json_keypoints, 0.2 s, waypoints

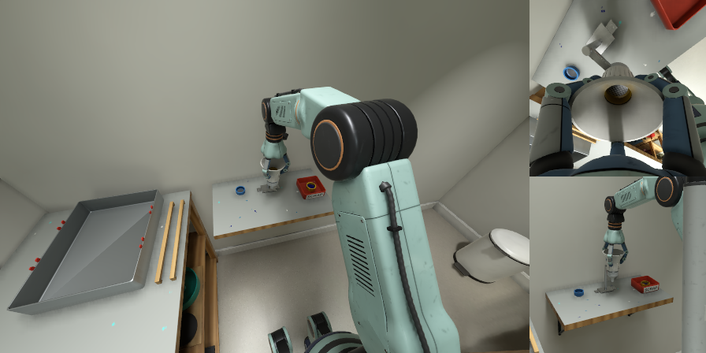R 556 -5 180, 0 0 -100, -98 -20 0, 51, tips 0 -33 146, 29 17 146, -29 17 146. Camera 54 186 658, 69 -22 -69, -30 -95 0
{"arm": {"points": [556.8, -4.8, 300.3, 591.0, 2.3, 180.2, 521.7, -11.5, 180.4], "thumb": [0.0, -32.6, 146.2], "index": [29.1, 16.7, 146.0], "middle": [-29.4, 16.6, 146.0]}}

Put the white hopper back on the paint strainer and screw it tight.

{"arm": {"points": [556.4, -5.7, 301.3, 583.2, 0.7, 181.2, 528.6, -11.8, 181.4], "thumb": [0.0, -25.6, 144.2], "index": [20.1, 11.7, 143.0], "middle": [-20.4, 11.6, 143.0]}}
